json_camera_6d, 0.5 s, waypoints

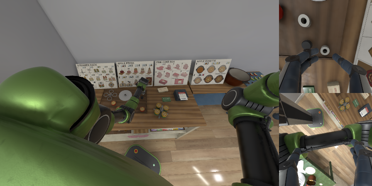R 300 107 176, 0 59 81, 54 -68 49, 126, tips 0 -75 146, 12 74 147, -12 74 147. L 44 -24 1058, 1 59 81, 6 -81 59, 35, tips 0 27 145, 12 -25 146, -12 -25 146. Base. Head 33 54. Camera 1706, 0 -59 -81
{"right": {"position": [0.300, 0.107, 0.176], "rotation": [-0.839, -0.440, 0.320, 0.544, -0.679, 0.492], "gripper": 0.126, "thumb": [0.000, -0.075, 0.146], "index": [0.012, 0.074, 0.147], "middle": [-0.012, 0.074, 0.147]}, "left": {"position": [0.044, -0.024, 1.058], "rotation": [-0.998, -0.045, 0.042, 0.061, -0.809, 0.585], "gripper": 0.035, "thumb": [0.000, 0.027, 0.145], "index": [0.012, -0.025, 0.146], "middle": [-0.012, -0.025, 0.146]}, "base": [0.000, 0.000, 0.000], "head": [0.576, 0.942]}

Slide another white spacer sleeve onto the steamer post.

{"right": {"position": [0.301, 0.107, 0.176], "rotation": [-0.839, -0.440, 0.320, 0.544, -0.680, 0.492], "gripper": 0.126, "thumb": [0.000, -0.075, 0.146], "index": [0.012, 0.074, 0.147], "middle": [-0.012, 0.074, 0.147]}, "left": {"position": [0.044, -0.004, 1.085], "rotation": [-0.998, -0.050, 0.035, 0.061, -0.808, 0.586], "gripper": 0.035, "thumb": [0.000, 0.027, 0.146], "index": [0.012, -0.025, 0.146], "middle": [-0.012, -0.025, 0.146]}, "base": [0.000, 0.000, 0.000], "head": [0.575, 0.942]}
